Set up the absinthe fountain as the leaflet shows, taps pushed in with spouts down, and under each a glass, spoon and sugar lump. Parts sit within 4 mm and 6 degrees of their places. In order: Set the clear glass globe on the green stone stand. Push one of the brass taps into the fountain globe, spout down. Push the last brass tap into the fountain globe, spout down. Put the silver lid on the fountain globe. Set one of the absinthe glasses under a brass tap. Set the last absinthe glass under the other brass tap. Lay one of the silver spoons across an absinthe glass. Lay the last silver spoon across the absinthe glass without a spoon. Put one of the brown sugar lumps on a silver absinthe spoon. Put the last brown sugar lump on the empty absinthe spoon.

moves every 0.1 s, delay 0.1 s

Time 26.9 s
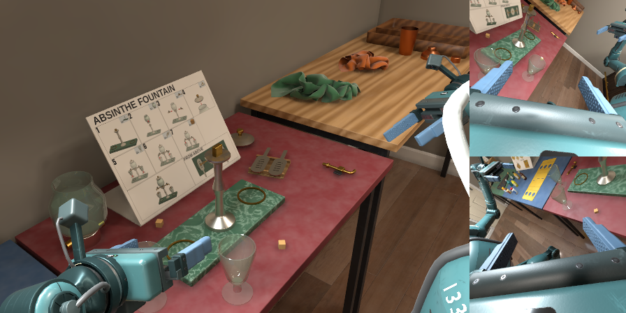C531 R573599428418546466486541590110e659636434 L472605363541536584590470469110e474636267

hold
B504498497
B513493488
B526487476
B538481466
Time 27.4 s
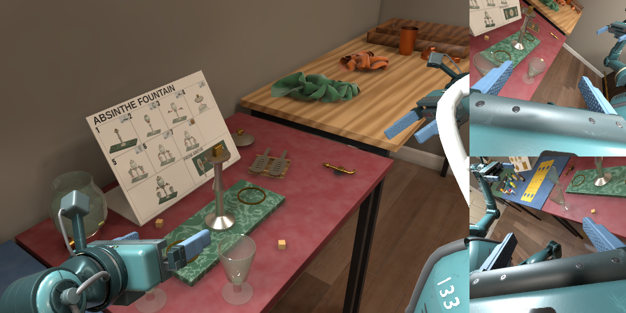C531 R574599432417547468489541590110e659636436 L471605369543535583590470467110e472636271

B546476459
B551473455
B551472454
B548474456
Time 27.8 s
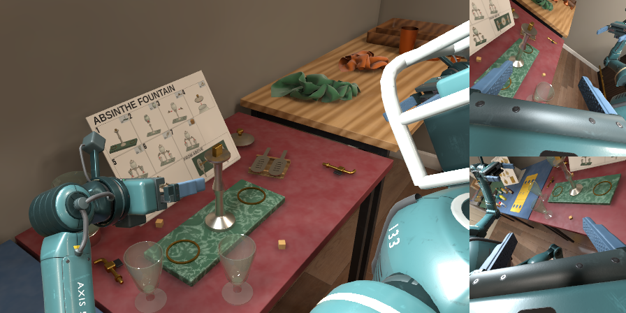C531 R578599455414546479500541591110e663636446 L468605406553536577584470456110e457636305

B542477461
B533483470
B521489481
B508496492
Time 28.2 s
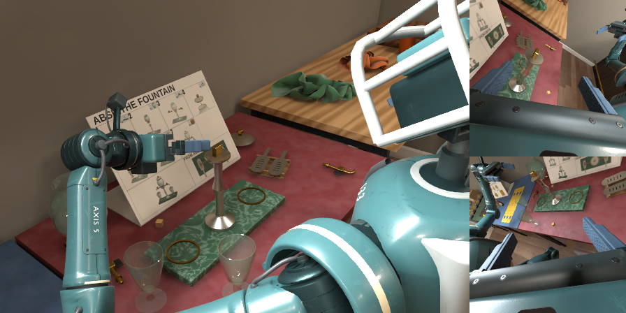C531 R585599473412546488510542590110e669636456 L470605436561536571579470447110e448636340

hold
hold
hold
hold
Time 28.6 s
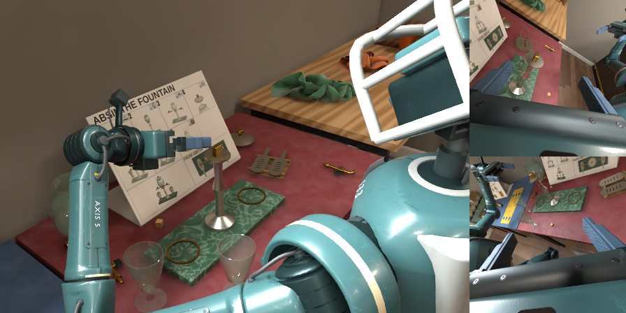C531 R585599473412546489510541590110e670636457 L471605437561536570579470446110e447636344

hold
hold
L492503501497498501500
L483506503494496503500
L470510505491493506500
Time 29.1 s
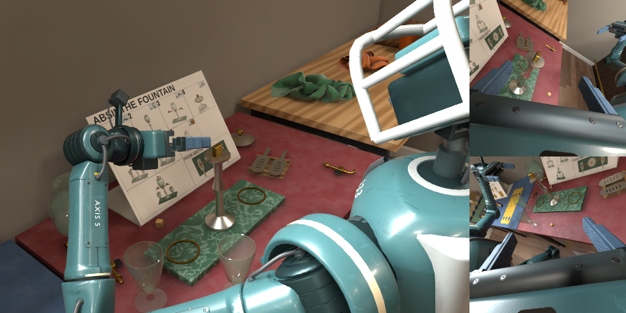C531 R585599473412546489510541590110e670636457 L469605438560537571580470448110e447635344

L457515506487490508500
L448518507484488510500
L444519507483486511500
L442519507483485511500
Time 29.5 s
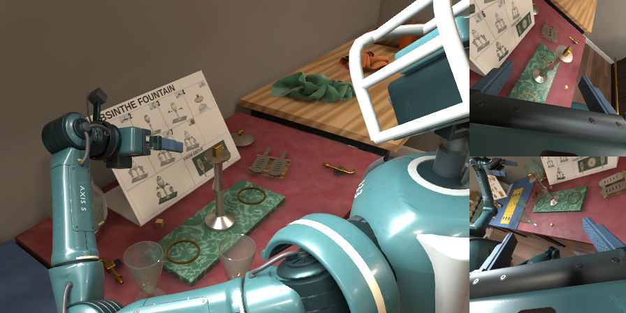C531 R585599473412546489511541590110e670636457 L452611440546556569589471465110e444628347

L442519507483485511500
L441519507484484512500
L442518507485484512500
L446516506486484512500
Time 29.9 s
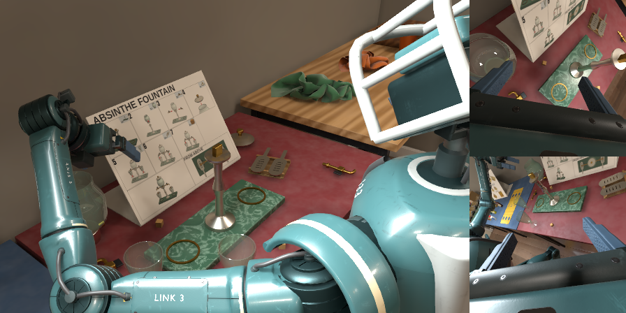C531 R585599474412546489511541590110e670636457 L426620443520578559598482492110e443619355

L452514505488486511500
L464510504491490508500
L477507503494493506500
L489503502
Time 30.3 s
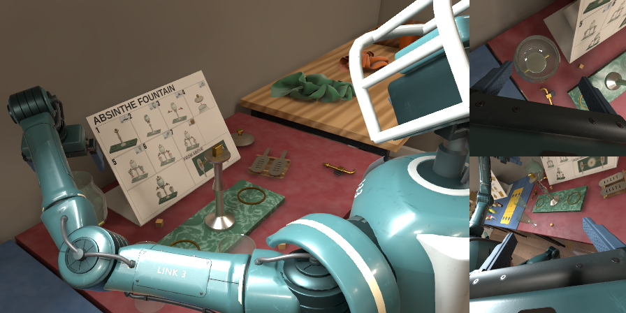C531 R585599474412546489511541590110e670636457 L406626445497589546599496513110e445611364

hold
hold
hold
L499506503500502501500
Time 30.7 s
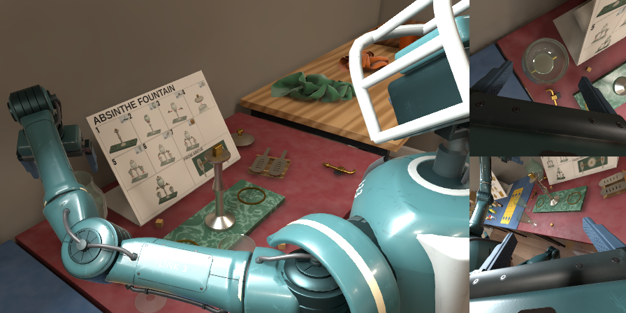C531 R585599474412546489511541590110e670636457 L403627445493590543599500516110e445610366

L498512506500504501500
L498519511499505500500
L498524514499506500500
L498524513
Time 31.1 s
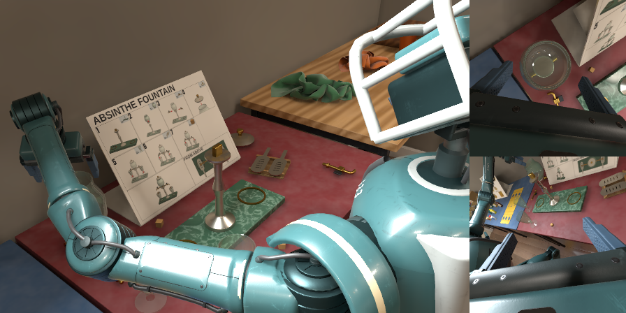C531 R585599473412546489511541590110e670636457 L402633449495590543599500510110e446611368

L498521510
L499514507
L499507503
L500502501
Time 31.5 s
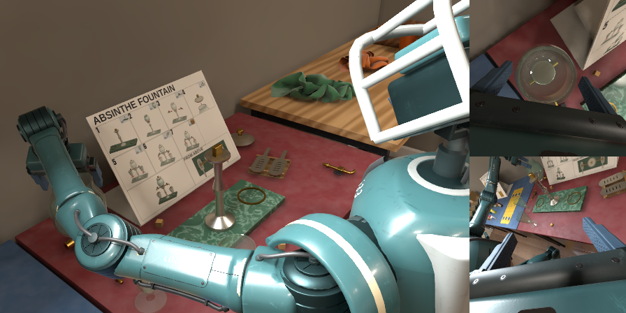C531 R585599474412546489511541590110e670636457 L401641453496590543600501508110e447613372

hold
hold
L500500500500500500460
L500500500500501500460
L500500500500501500460
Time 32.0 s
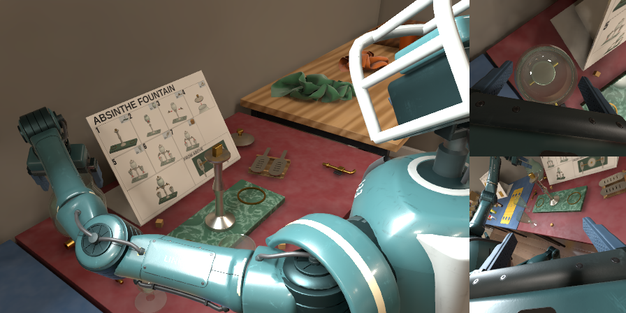C531 R585599474412546489511541590110e670636457 L401641453496590543600501508106e447614372

L500500500500500500460
L500500500500500500490
L500501500500500500490
L500501500500500500490
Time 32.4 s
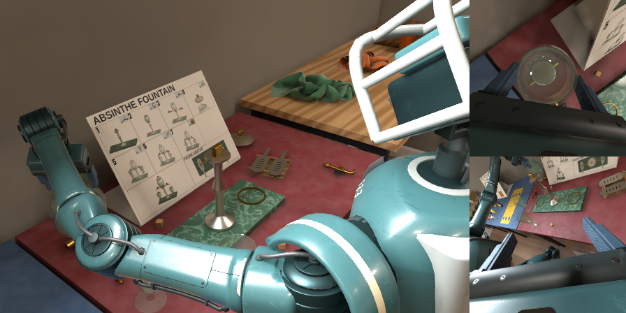C531 R585599474412546489510541590110e670636457 L401641453495590543600501508090e447614372

hold
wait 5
L500497500
L500493500
L503484499
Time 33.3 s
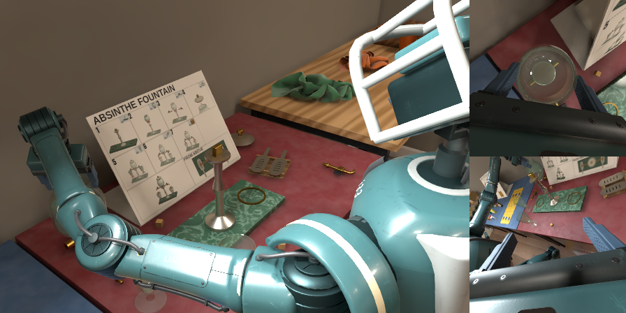C531 R585599474412546489511541590110e670636457 L401641453496590543600501508089e447614372

L508475499501499500500
L518466498
L528462498501499500500
L538459499501498500500
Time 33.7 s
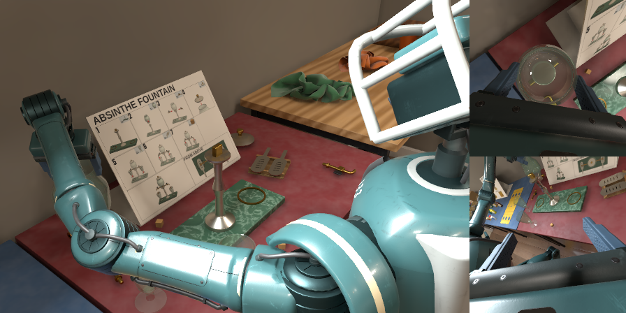C531 R585599474412547489511541590110e670636457 L407630452495590543600501509089e447611371

L543457501
L545456503501499499500
L546455505501499499500e505487512
L546455506501499500500e505478510
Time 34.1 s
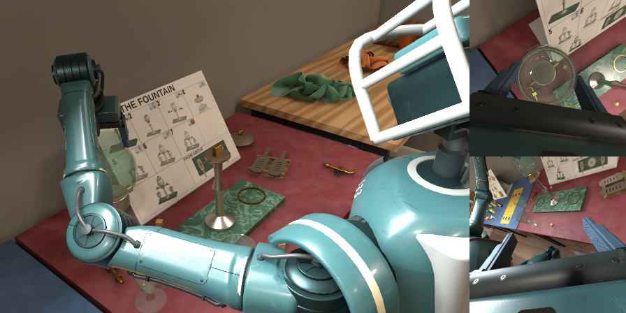C531 R585599474412547489511541590110e670636457 L425612453495590543599500512089e446606370

L546456507e506468507
L545455507501499500500e508461503
L545456508e512459506
L545455508e516458508
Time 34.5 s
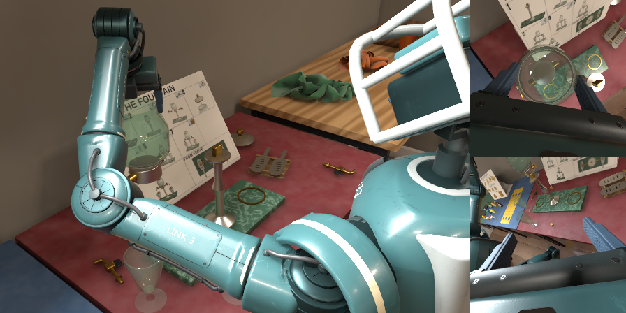C531 R585599474412546489511541590110e670636457 L445594456495590543599499513089e449594374

L544458507e519460508
L540465506501499500500e518465505
L535473505e516474505
L525485503e510486505
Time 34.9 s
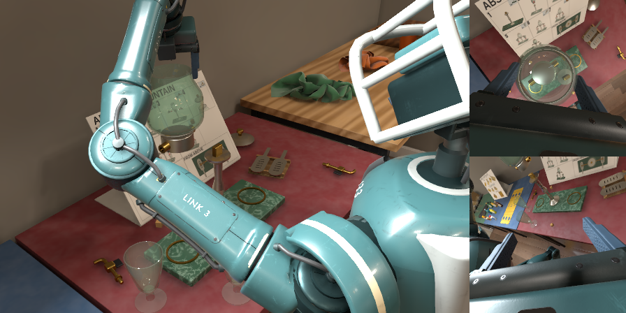C531 R585599474412546489510541590110e670636457 L463578459495590543599499514089e457577377

L514494502e505494503
L506498500
hold
hold
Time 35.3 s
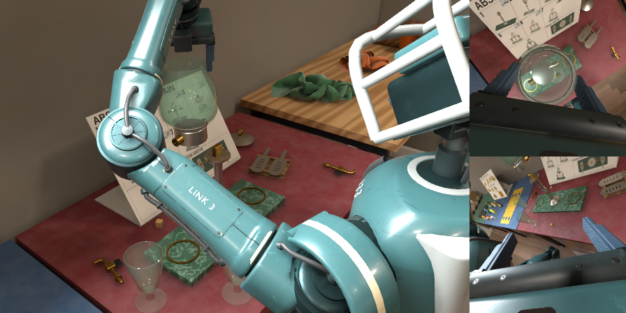C531 R585599474412546489511541590110e669636457 L469575460494590544599499514089e460573378

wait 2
L500498500
L502498500
L506499500500501500500
L512499501500502501500
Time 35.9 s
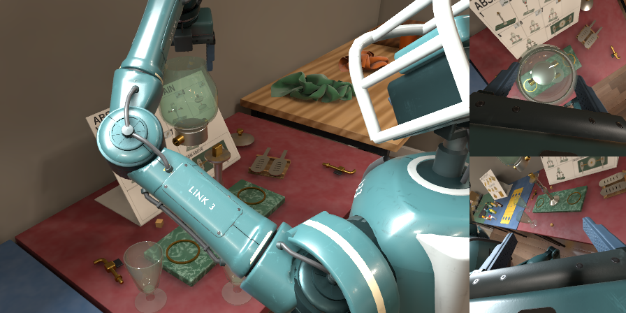C531 R585599474412546489511541590110e670636457 L469575460495590544599499514089e460573379

L518500502500504501500
L522501503500505501500
L524502503500504501500
L521503503500504501500
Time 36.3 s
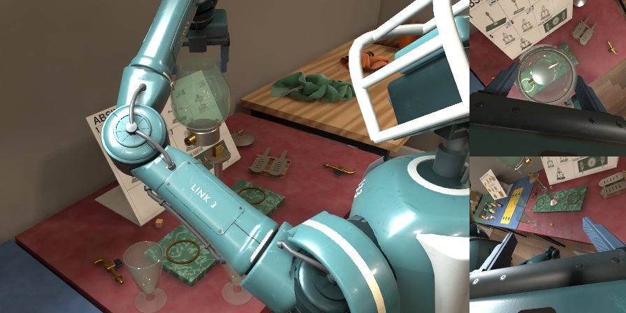C531 R585599474412546489511541590110e670636457 L477576461496590544600501508089e461573380

L516504502
L510505501500502500500
L505504500
L501502499
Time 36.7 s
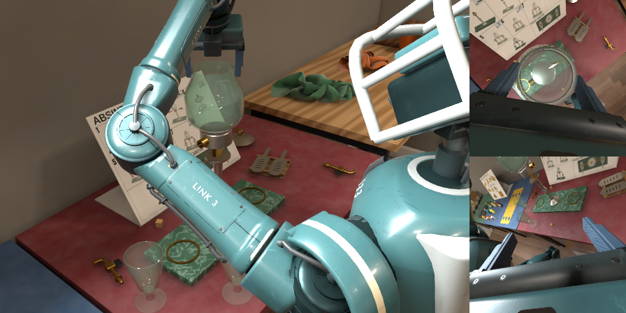C531 R585599474412546489511541590110e670636457 L484579462497590544600501504089e462573382

L500500499
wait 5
L501498499
hold
hold
hold
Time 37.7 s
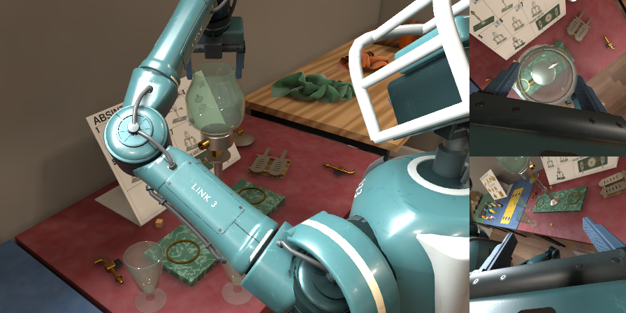C531 R585599474412546489511541590110e670636457 L484579462497590544600501504089e461574382

L500499499
L500501500499500501500
L500503500
L501503500
L500504499
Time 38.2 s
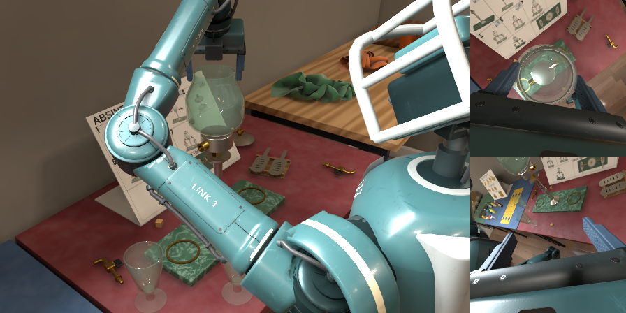C531 R585599474412546489511541590110e669636457 L484581462496590543600502504089e461574382

L500504499
L500504499500501500500
L500504499
L500504499
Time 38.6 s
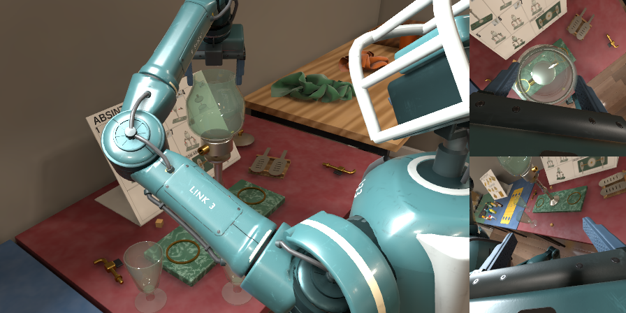C531 R585599474412546489511541590110e670636457 L484583462497590543600502503089e460575382

L500504499
L500504499
L500504499
L500504499
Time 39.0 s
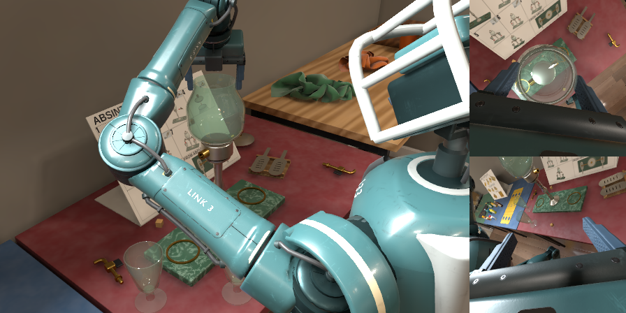C531 R585599474412546489511541590110e670636457 L484586462497590543600502503089e459577381

L500504499
L500504500
L500505500
L500498499
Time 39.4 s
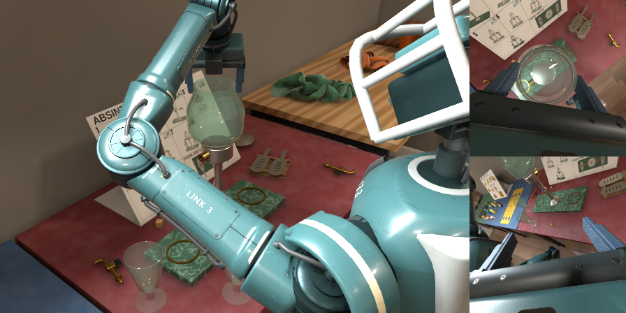C531 R585599474412546489510541590110e670636457 L484587462497590543600502503089e458578381

hold
hold
hold
hold
hold
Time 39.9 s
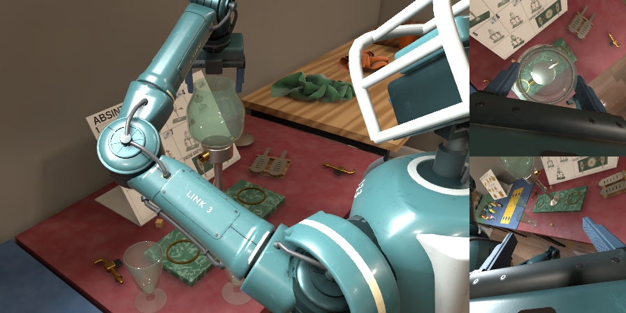C531 R585599474412546489511541590110e670636457 L484587462497590543600501503089e458578381

L500500499500500500521
hold
hold
hold
hold
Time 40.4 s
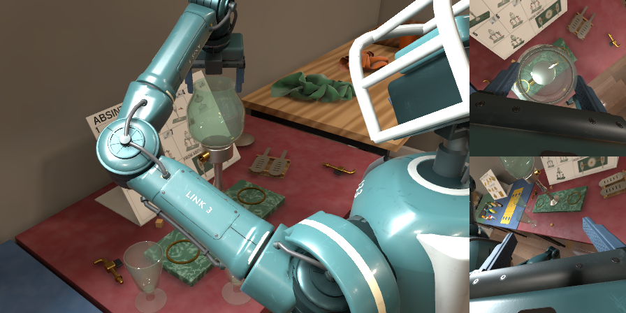C531 R585599474412546489511541590110e669636457 L484587462497590543600501503091e458578381

hold
hold
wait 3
L500499500
L500495498
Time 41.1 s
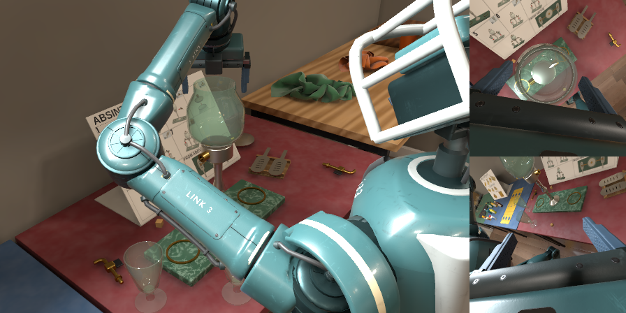C531 R585599474412546489510541590110e670636457 L484587462497590543600501503110e458578381

L501489495
L501482491
L498478486500500500460e502487490
L492481480502501498460e494492481
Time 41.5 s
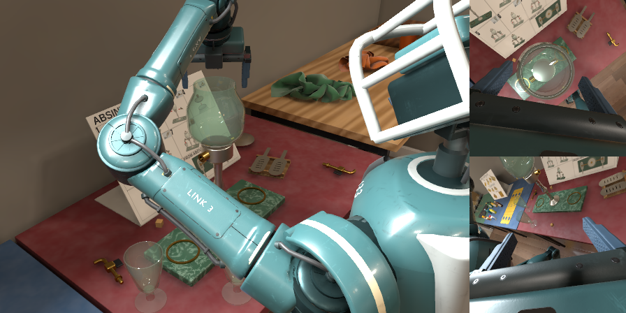C531 R585599474412546489510541590110e670636457 L484582460497590543600501503110e459576380

L484492473503501495460
L475508468504501493460
L469522467504501491460
L467533470502500491460
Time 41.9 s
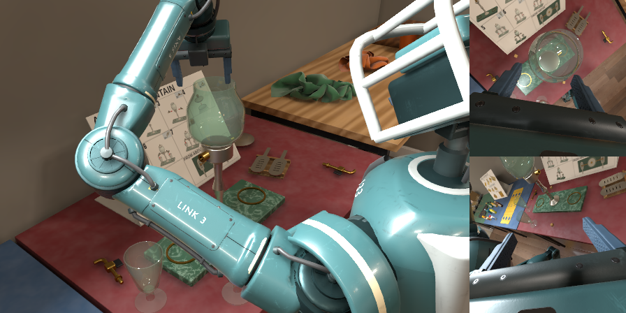C531 R585599474412546489510541590110e669636457 L478579448503588547600495502078e453578369

L467541475500498492467
L468546480497496493500
L468549483495494495500
L469552486493493496500
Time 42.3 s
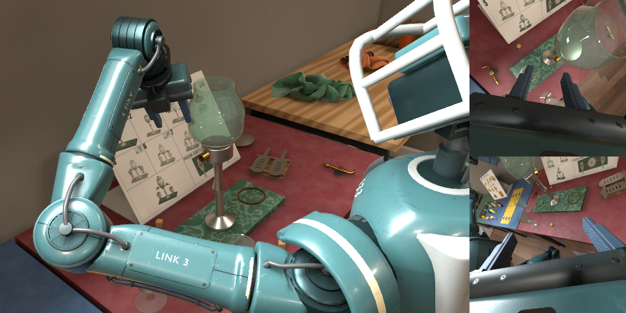C531 R585599473412546489510541590110e669636457 L463596437513587548598482505042e444593351

L470554488492492496500
L471554489491490497500
L472555489489489498500
L472555489488488499500e500510492
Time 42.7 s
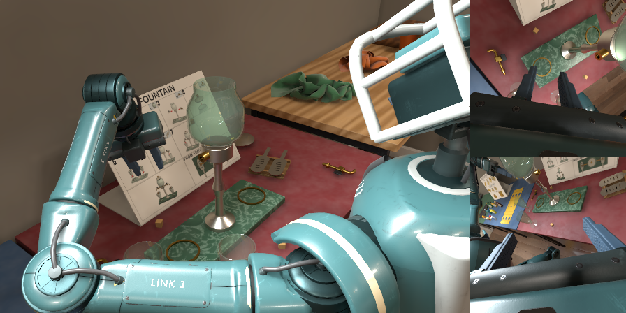C531 R585599474412546489510541590110e669636457 L450620431513591539596478520036e442603342

L472555489487487500500
L472554488486486501500
L473553487485485502500
L474551486484484503500
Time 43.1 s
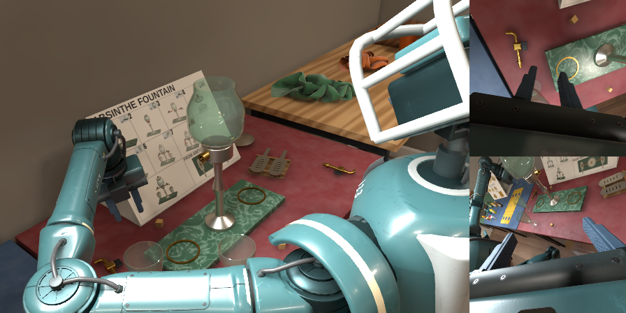C531 R585599473412546489511541590110e670636457 L438644426507597523590484541036e442608341

L478544487485485503500
L485531490489489503500
L491517493493494502500
L496507497497497501500
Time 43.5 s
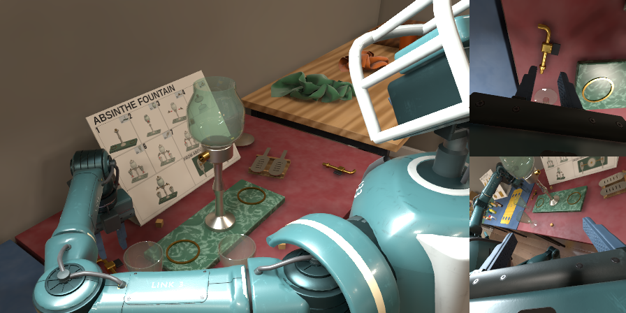C531 R585599474412546489511541590110e670636457 L428663421501600502579498561036e442612346

hold
hold
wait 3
L500500501
hold
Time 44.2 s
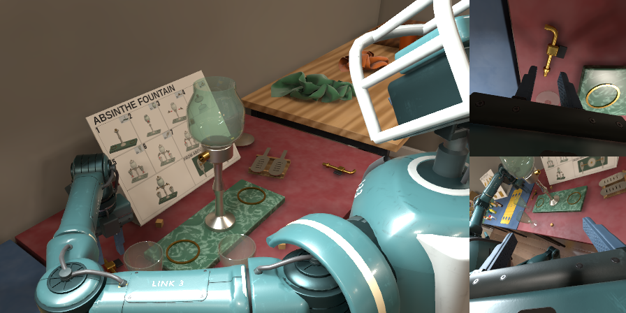C531 R585599474412546489510541590110e670636457 L427665420500600500577500563036e442613346

hold
hold
L500505500
L500512501
L500520501500501500500
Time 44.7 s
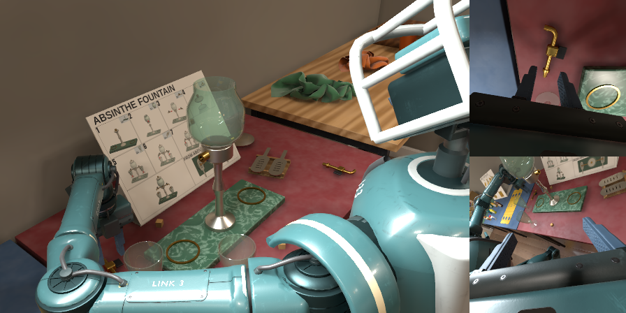C531 R585599474412546489510541590110e670636457 L427666420500600500577500563036e442613347

L500526501
L500526500
L500521500
L500514500
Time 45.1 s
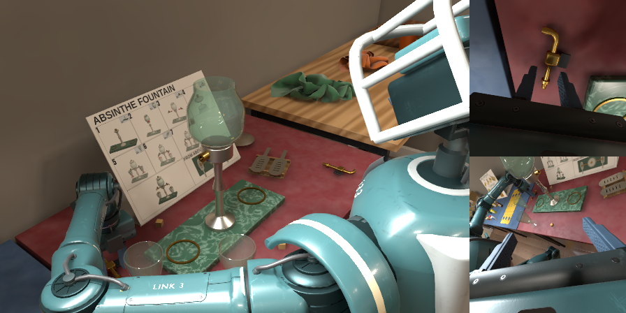C531 R585599474412546489511541590110e670636457 L427677420500600500578500563036e442617347

L500508500
hold
hold
L500501501500500500464
hold
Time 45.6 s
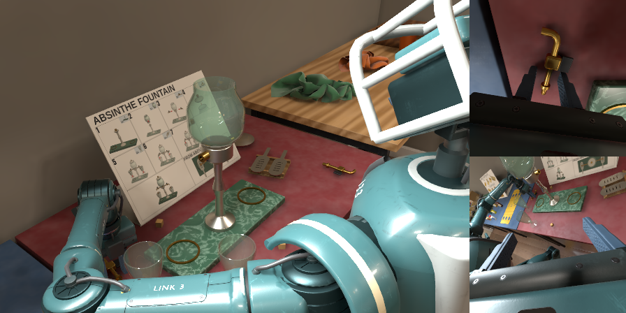C531 R585599474412546489510541590110e670636457 L427680420500600500578500563036e443618347

hold
hold
L500501499
hold
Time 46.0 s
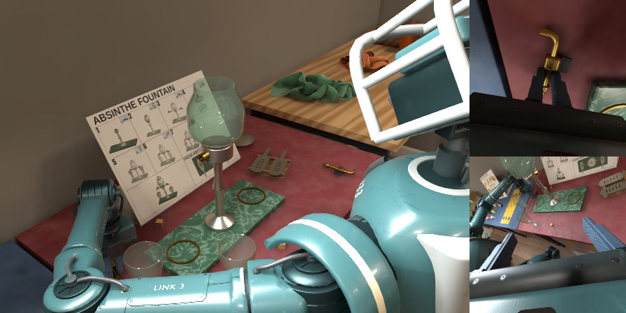C531 R585599474412546489510541590110e670636457 L427680421500600500578500563009e443618347

hold
hold
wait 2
R493502496498498503460 L500497500
R483503490496496507460 L500493500
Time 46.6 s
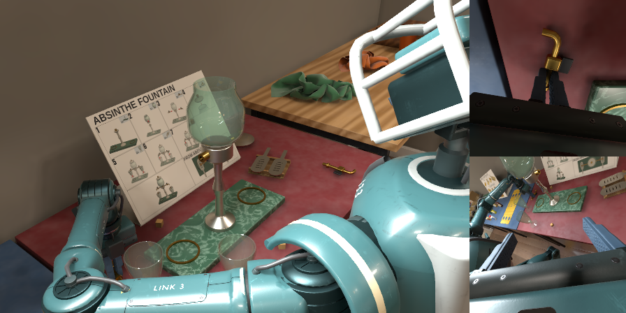C531 R585599474412546489510541590110e670636457 L427680420500600500578500563007e443618347

R470505484492492512460 L503485501501500499500
R459505479489489516462 L507478502502501497500
R451502476486486518500 L516471506504503491500
R449499475484485516500e495491513 L524466508506504487500
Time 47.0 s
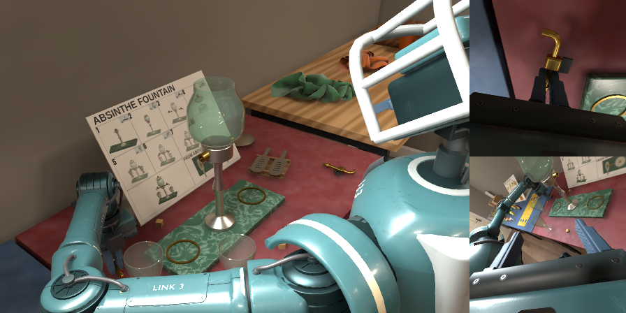C531 R573601467408529474493552585082e668641456 L429674421502600501578498562007e442616346

R457497480486487511500e496479519 L526468508507504486500
R466495485489490507500 L526473507507504487500
R471494489490492505500 L525475506506504488500
R471494489490493504500e472505523 L525474505506504487500
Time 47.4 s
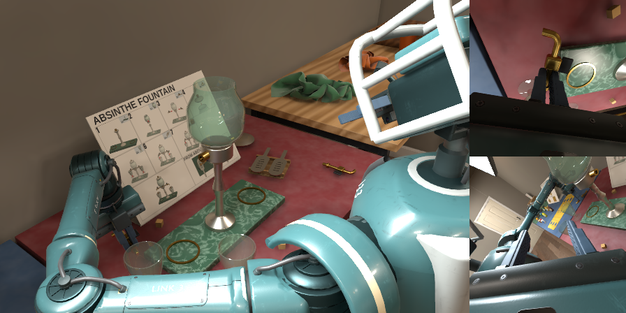C531 R554600458412506453467565569062e665634464 L440660424522597510579477556007e442614345

R468492486490492502500e454522526 L528472505508505486500
R464490483489490500500e446523527 L531470504509505486500
R461488480488489498500 L535467502510506485500
R457486474486488495500 L542462501511507482500e500497492
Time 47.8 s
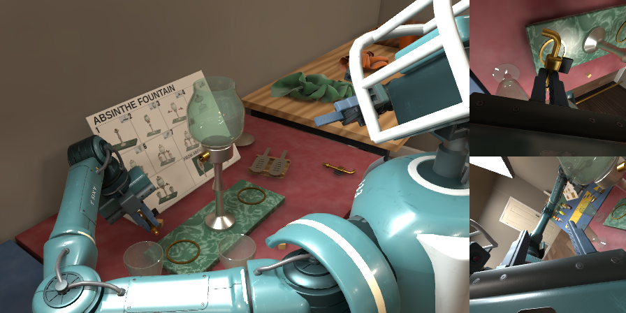C531 R540597452419495442457573553062e647640475 L452648426541589519576455547007e442613343

R456486469486488492500 L547458499513508481500
R462488470488489491500 L548456497515509482500
R472491475491492491500 L549456495515509483500
R483495484495496494500 L550457495515509485500
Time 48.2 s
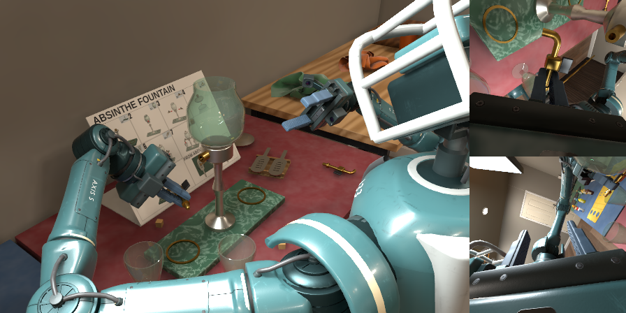C531 R522591440430490429458586529062e622640484 L472630426565570528565429527007e442613339

R492498493498498497500 L549457494516509486500
R498499498 L548457494516509487500
L547458495515509489500
R500500500 L544461497515508491500
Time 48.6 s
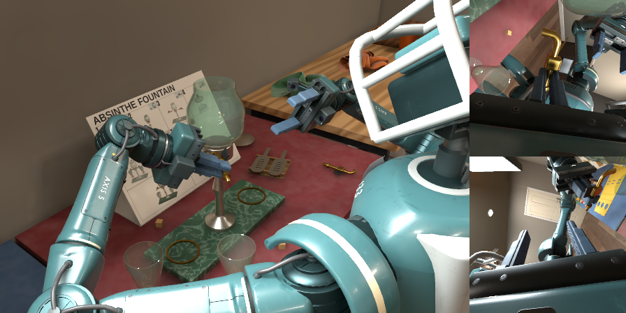C531 R517590436433490427462590523062e616638486 L493611424582548532550413501007e443614337

L537466498513506492500
L526476499509504494500
L516486500506503497500
L507493500
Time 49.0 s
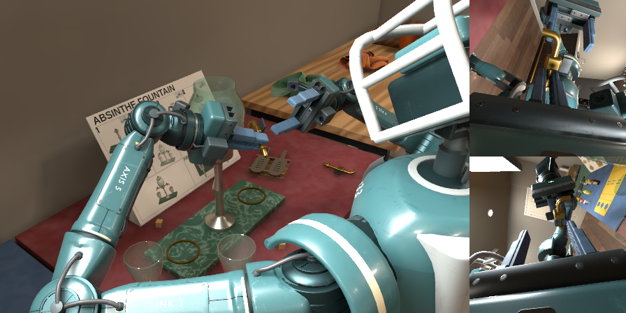C531 R517590436432490427462590523062e616638486 L509596422589532531539410480007e442614342

hold
hold
hold
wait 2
L500501500
